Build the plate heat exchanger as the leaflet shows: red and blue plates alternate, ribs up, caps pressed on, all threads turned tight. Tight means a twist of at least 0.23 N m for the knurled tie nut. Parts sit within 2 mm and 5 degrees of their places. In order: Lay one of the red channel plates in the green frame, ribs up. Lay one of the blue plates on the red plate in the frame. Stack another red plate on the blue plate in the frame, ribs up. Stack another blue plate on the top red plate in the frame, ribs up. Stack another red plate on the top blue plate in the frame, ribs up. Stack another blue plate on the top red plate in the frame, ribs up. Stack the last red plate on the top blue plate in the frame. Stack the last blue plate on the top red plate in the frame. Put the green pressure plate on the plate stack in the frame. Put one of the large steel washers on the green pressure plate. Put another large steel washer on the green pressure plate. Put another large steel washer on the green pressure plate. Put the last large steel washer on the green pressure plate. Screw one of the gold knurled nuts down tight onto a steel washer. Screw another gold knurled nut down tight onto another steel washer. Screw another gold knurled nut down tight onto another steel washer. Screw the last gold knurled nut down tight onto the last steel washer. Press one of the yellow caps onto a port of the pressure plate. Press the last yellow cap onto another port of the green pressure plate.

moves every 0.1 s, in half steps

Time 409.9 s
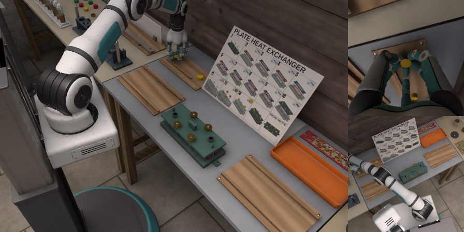C546 R508718564501600500587499450024t500481648i519494647m512516647r488517648l481494647e466611481

Rt500505497i494502496m496495496r504494496l506502496
Rt500509495i488504493m493490493r508489492l512504493
Rt500512493i484505491m491487491r510486490l515505491
Rt500511494i485505492
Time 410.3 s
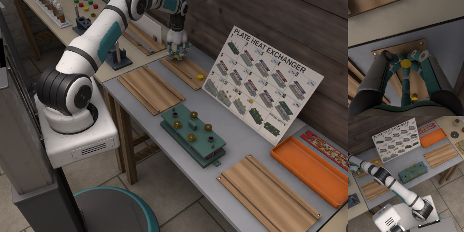C546 R508718564501600500587499450022t500481647i518494646m511516646r489516646l482494646e466612481

Rr509487492
Rl513504493
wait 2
R498480498
R499460496
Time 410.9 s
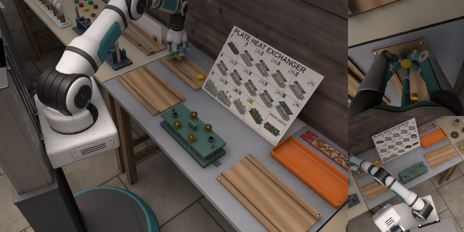C546 R508716564501600500587499450022t500482646i518494646m511516646r489516646l482494646e466611481

R500442490500498500500
R503434482500494500500
R506436465500488500500
R509444449500482502500
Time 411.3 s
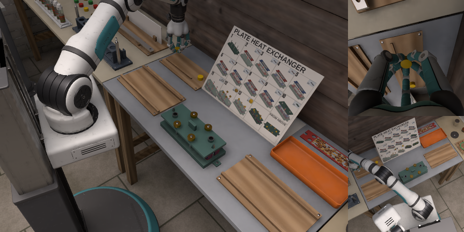C546 R508704560501600500589499455021t500482646i518494646m511516646r489515646l483494646e465600476

R512456439500478502500
R514468431500476500500i486507492m493487493
R516476419500472500500
R517480410498468500500
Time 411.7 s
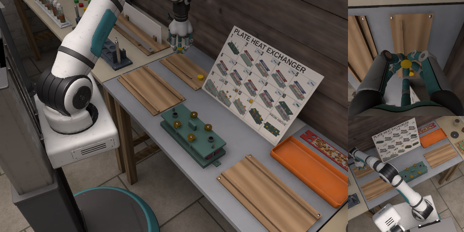C546 R512696545500600500596500472021t500482646i518494646m511516646r489515646l483494646e465587466

R518488404498464500500
R521492402500464500500
R521496400500466500500
R519496402498464500500
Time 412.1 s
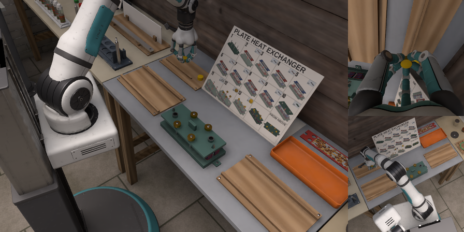C546 R516695524500600501600500499022t500482646i518494646m511516646r489515646l483494646e465576454

R519498402498464500500
R521498402500464500500
R521498402500464500500
R519496402498464500500
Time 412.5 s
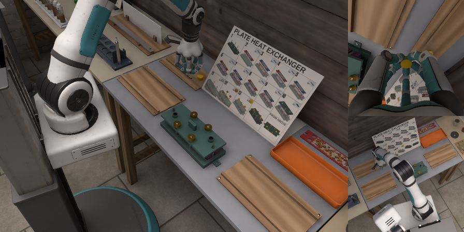C546 R521695503500600501596499527022t500482646i518494646m511516646r489515646l483494646e465569444

R519496400498464500500i486507491m494486492r510488492l512504494
R521498402498464500500
R521498402498466500500
R519498402500466500500
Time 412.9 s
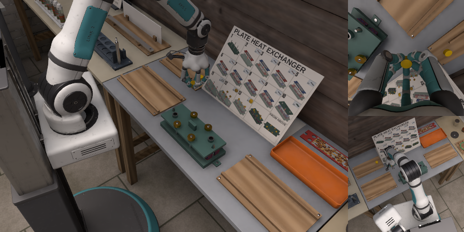C546 R525695481500600500585499552022t500482646i518494646m512516646r490516646l483495646e465564433

R519498400500464500500
R521498400498464500500
R519498402498464500500
R519498402498464500500
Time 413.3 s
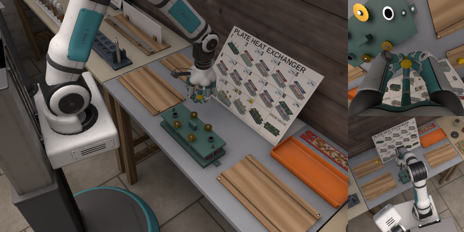C546 R529695459500600501568499573022t500482646i518494646m512516646r490516646l483495646e464561424

R521498402498464500500
R521498402498464500500
R519498402498464500500
R519500402500464500500
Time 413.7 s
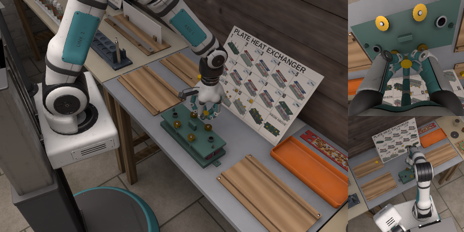C546 R534694438500600500545500589022t500482646i518494646m512516646r490516646l483495646e464560416

R520502408500466500500
R516506419498470500500i486509491l511503494
R509514445498480500500
R505520472498490500500
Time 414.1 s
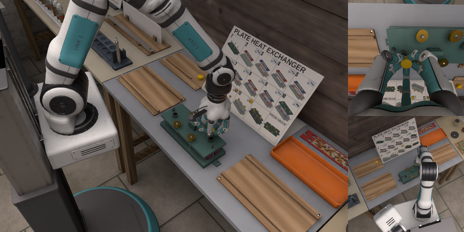C546 R537696421500600501525500597022t500482646i518494646m512516646r490516646l483495646e467561411

R502514490t500508496i488508493m494488494r507489494l509502496
R500504498t500507496i490507494m496490495r506491494l506501497
hold
Ri489507493m495489494
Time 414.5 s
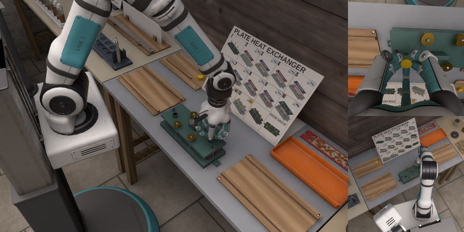C546 R538698420500600500524500597022t500482646i518495646m512516646r489515646l483494646e469562411

hold
hold
R498500500
hold
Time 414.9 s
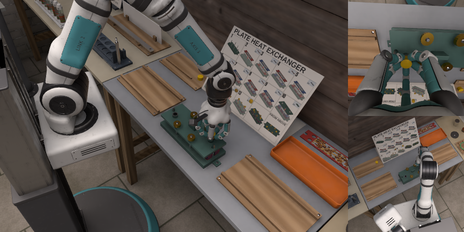C546 R538699420500600500524500597022t500482646i518495646m512516646r489515646l482494646e469562411

R498500500
hold
R498498500t500507497i489506494r507492495l506502497
hold
R498500498
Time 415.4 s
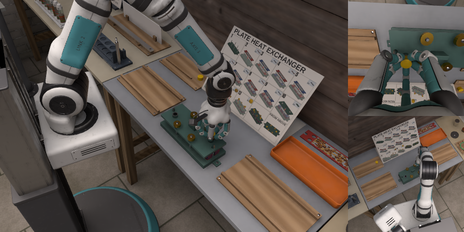C546 R538699420500600500524500597022t500481646i518494646m512516646r489515646l482494646e469562411

R498504498
R498506498
R498506498
R500504498
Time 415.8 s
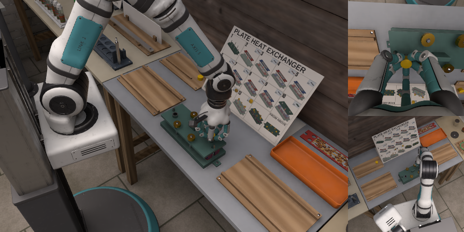C546 R538700420500600500524500597022t500481647i518494646m512516646r489515646l482494646e470562411

R500502498500500498500
R500500500
R498500500
hold
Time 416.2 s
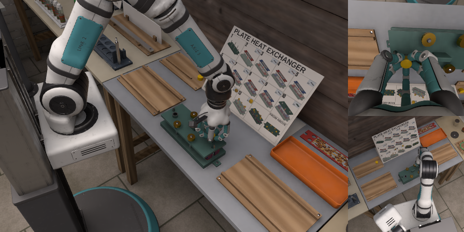C546 R538701420500600500524500597022t500481647i518494646m512516646r489515646l482494646e470562411

R496500497
R497500495
R499500496
R500500498
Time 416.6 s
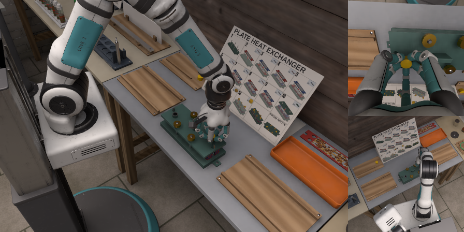C546 R538701420501600500524500597022t500481647i518494646m512516646r489515646l482494646e470562411

R500500500
R500500500
R498502500i488505494r508493495l506503497
R498504500
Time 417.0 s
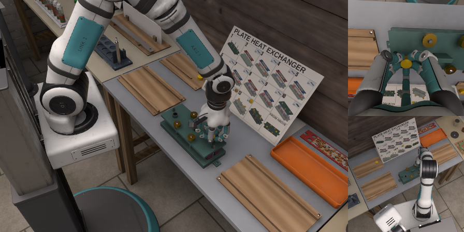C546 R538702420500600500524500597022t500481647i518494646m512516646r489516646l482494646e471563411

R498506498
R498506498
hold
hold
hold
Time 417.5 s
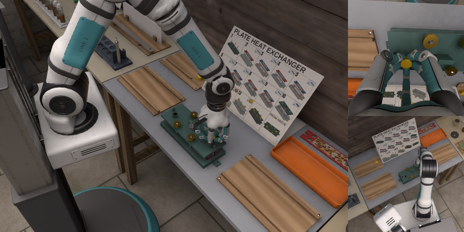C546 R538703420500600500524500597022t500481647i518494646m512515646r490516646l482495646e471563411

R498502500t501508495i487507492m494488493r508490494l508502496
R498506500t501509495i487508492
R498506498m493488493
R498506498
